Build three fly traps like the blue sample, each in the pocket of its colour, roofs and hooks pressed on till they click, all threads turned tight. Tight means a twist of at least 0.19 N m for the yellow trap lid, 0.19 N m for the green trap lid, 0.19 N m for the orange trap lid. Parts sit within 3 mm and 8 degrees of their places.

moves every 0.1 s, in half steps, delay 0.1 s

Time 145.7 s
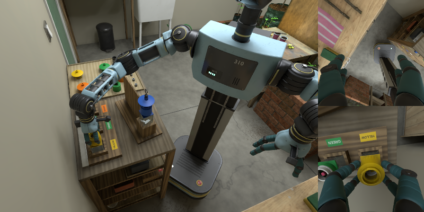C547 R434688371500600500522500402045t519470630i519531631m481531631r481470631e469634439 L601639322500600500416500555112t519566631i519434631m481434631r481566631e675602333

hold
Ri500501500m500501500r500499500
R502498501500492500500t500499500r500499500
R502498501500454500500m500501500
R502498501500410500500m500501500r500499500
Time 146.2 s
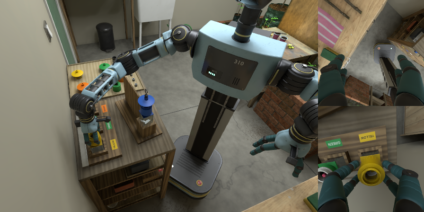C547 R434688371500600500520500402049t519468630i519533631m481532631r481468631e469634439 L601639322500600500416500555112t519566631i519434631m481434631r481566631e675602333

R502498501500374500500
R502498501500358500500
R502498501500350500500
R502498501500348500500
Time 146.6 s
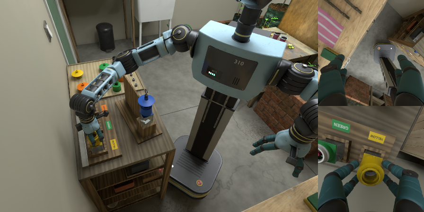C547 R434688371500600500569500428050t519467630i519533631m481533631r481467631e468632440 L601639322500600500416500555112t519566631i519434631m481434631r481566631e675602333

R502498501500346500500
R501498503500346500500
R501498503500346500500
R501498503500348500500
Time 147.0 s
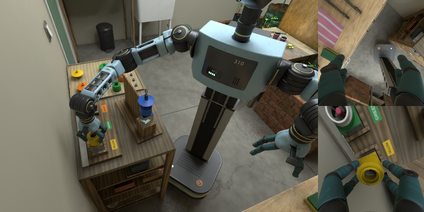C547 R434688370500600500600500502050t519467630i519533631m481533631r481467631e467630440 L601639322500600500416500555112t519566631i519434631m481434631r481566631e675602333

R501500503500348500500
R502498501500348500500
R501498503500346500500
R502498501500346500500
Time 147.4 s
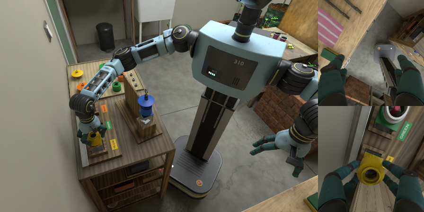C547 R434688371500600500567500575050t519467630i519533631m481533631r481467631e466628440 L601639322500600500416500555112t519566631i519434631m481434631r481566631e675602333

R502498501500346500500
R501498503500346500500
R501498503500346500500
R501498503498346499500
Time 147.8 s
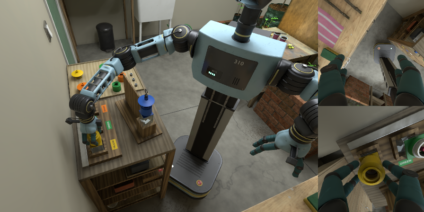C547 R434688371500600500490500599050t519467630i519533631m481533631r481467631e466627440 L601639322500600500416500555112t519566631i519434631m481434631r481566631e675602333

R501498503498346499500
R501500503500350500500
R501500503500368500500
R502498501500392500500t499504500i500495500m500495500r500505500
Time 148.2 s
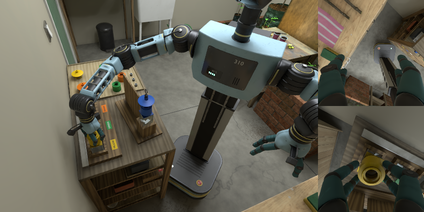C547 R434688371500600500420500560050t519467630i519533631m481533631r481467631e465625440 L601639322500600500416500555112t519566631i519434631m481434631r481566631e675602333

R502498501500428500500
R502498501500456500500t500504500m500495500
Rt500500501i500499500m500499500r500501500
Rt500511497i500481495m500482495r500518495
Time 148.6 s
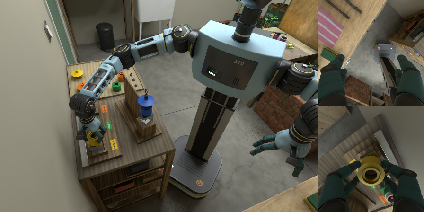C547 R434688371500600500401500516043t518470630i519530631m481529631r481471631e465625440 L601639322500600500416500555112t519566631i519434631m481434631r481566631e675602333

Rt500524492i500464485m500464485r500536485
Rt500531487i500455476m500455476r500545476
Rt500527490i500459480m500460480r500540480
Rt499523492i500463483m500464483r500536484
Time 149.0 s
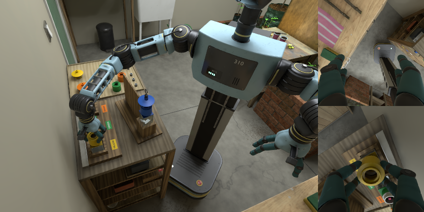C547 R434688371500600500401500512037t519474630i519527630m481526630r481474630e465625440 L601639322500600500416500555112t519566631i519434631m481434631r481566631e675602333

R501498503498506499500t499518495i500469488m500470488r500530488
R501498503498540499500t499516495i500471489m500472489r500528489
R501500503500580500500t499516496i500473491m500474491r500526491
R502500501500612500500t499515496i500474491m500475491r500525491
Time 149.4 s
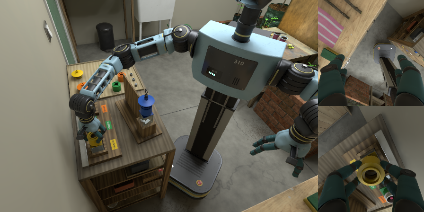C547 R434688371500600500402500522038t519473630i519527630m481526630r481474630e465625440 L601639322500600500416500555112t519566631i519434631m481434631r481566631e675602333

R502500501500628500500
R502500501500634500500i500475491r500525492e507514499
R504500502500636500500m500476492r500524492
R504500502500636500500t499515496
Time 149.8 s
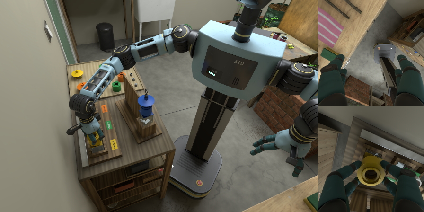C547 R434688371500600500437500578038t519473630i519527630m481526630r481473630e466626440 L601639322500600500416500555112t519566631i519434631m481434631r481566631e675602333

R502500501499636502500
R502500501500636500500
R502500501500636500500
R502500501500636500500
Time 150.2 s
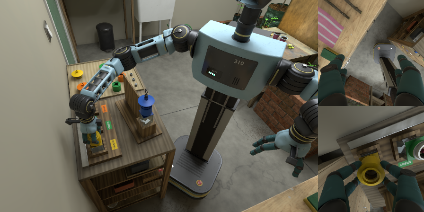C547 R434689371500600500506500600038t519473630i519527630m481527631r481473630e466628440 L601639322500600500416500555112t519566631i519434631m481434631r481566631e675602333

R502500501500636500500
R503500503500638500500
R503500503500638500500
R501500503500638500500
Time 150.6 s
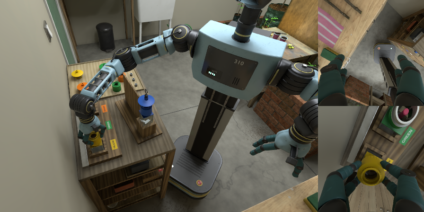C547 R434689371500600500571500570038t519473630i519527630m481527631r481473630e467629440 L601639322500600500416500555112t519566631i519434631m481434631r481566631e675602333

R502500501500632500500
R502500501500612500500
R504500502500588500500
R504500502500570500500
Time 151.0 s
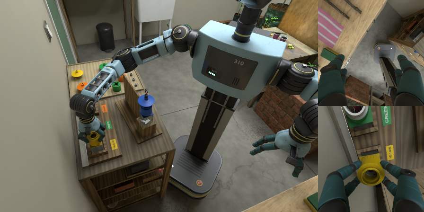C547 R434689371500600500600500510038t519473630i519527630m481527631r481473630e467630440 L601639322500600500416500555112t519566631i519434631m481434631r481566631e675602333

R504500502501560498500
R502500501501556498500
R501500503500556500500
R502500501500556500500
